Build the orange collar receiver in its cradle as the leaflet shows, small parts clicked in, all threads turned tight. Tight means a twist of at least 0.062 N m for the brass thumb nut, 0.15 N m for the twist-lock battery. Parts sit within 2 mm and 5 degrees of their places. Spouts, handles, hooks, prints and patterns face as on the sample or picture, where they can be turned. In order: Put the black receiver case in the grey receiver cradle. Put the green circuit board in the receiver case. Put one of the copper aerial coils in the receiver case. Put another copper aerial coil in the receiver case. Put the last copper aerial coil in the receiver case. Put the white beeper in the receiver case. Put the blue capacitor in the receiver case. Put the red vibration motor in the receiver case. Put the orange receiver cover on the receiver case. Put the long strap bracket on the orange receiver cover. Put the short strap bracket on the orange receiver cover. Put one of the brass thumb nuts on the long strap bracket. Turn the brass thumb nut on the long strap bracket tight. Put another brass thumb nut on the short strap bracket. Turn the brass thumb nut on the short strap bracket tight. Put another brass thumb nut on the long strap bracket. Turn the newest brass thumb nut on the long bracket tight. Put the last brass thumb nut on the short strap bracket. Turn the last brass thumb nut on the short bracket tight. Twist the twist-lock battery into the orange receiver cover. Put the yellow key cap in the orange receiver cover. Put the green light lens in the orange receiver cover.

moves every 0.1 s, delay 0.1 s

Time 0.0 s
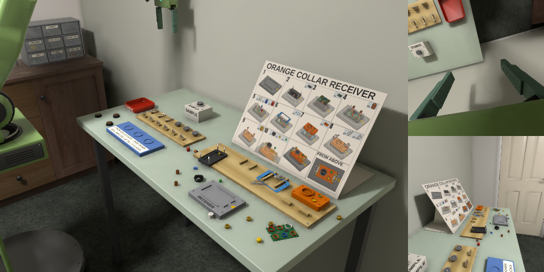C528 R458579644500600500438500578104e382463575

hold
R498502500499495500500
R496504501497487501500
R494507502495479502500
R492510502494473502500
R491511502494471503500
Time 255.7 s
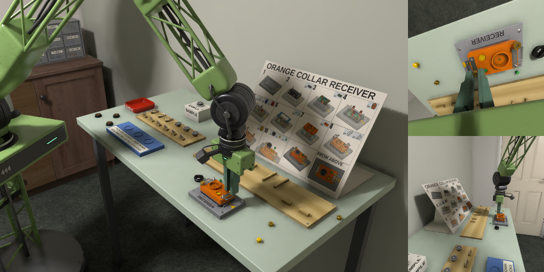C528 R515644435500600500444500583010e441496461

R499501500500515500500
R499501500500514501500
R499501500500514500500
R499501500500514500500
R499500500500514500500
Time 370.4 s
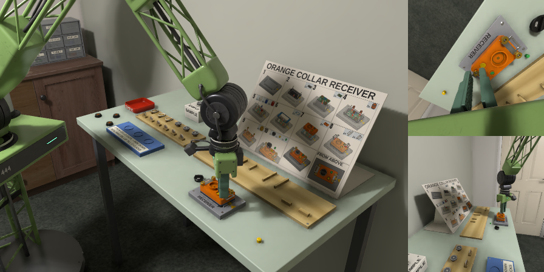C528 R509643430500600500485500599015e437494459

R500500500500459500500
R500500500500459500500
R500500500500459500500
R500500500500460500500
R500500500500460500500
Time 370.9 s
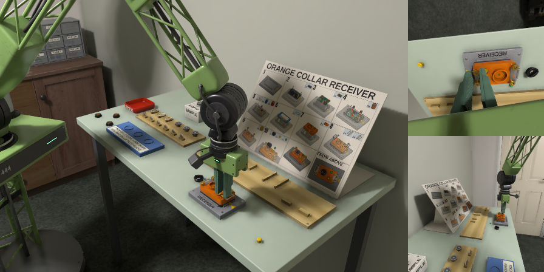C528 R509643430500600500421500561015e437494459

R500500500500459500500
R500500500500459500500
R500500500500459500500
R500500500500459500500
R500500500500459500500
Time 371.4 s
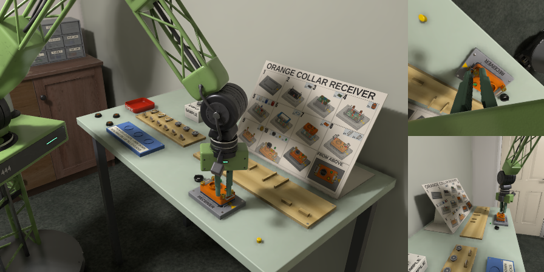C528 R509643430500600500401500489015e437494459

R500500500500460500500
R500500500500461500500
R500503500500465500500
R500506500500472500500
R500505500500484500500
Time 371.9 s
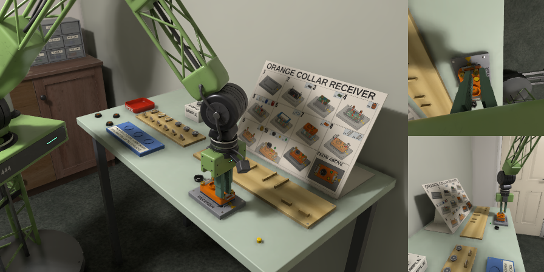C528 R509643430500600500433500426015e437494459

hold
hold
R500500500500500500485
hold
hold
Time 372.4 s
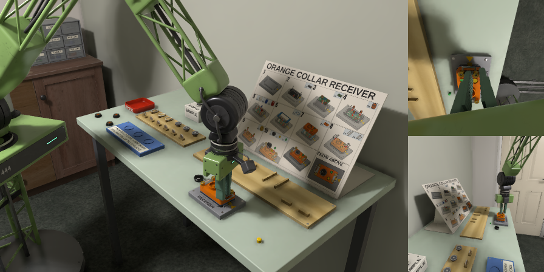C528 R509645430500600500444500417014e438495458

hold
hold
hold
R500499501500516500500
R500499500500533500500
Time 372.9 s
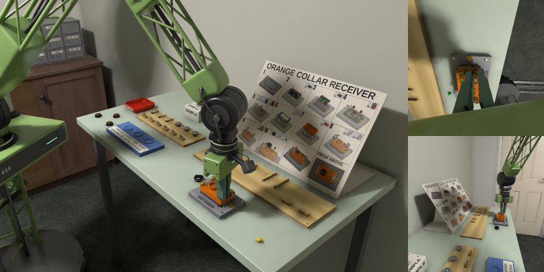C528 R509645430500600500444500417010e438495458

R500500500500539500500
R500500500500539500500
R500500500500539500500
R500500500500540500500
R500500500500540500500
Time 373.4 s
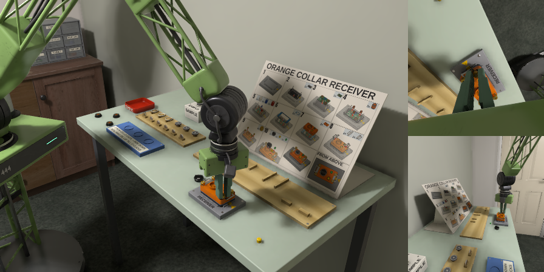C528 R509645430500600500405500470010e438495459

R500500500500540500500
R500500500500539500500
R500500500500539500500
R501500500500540500500
R500500500500539500500
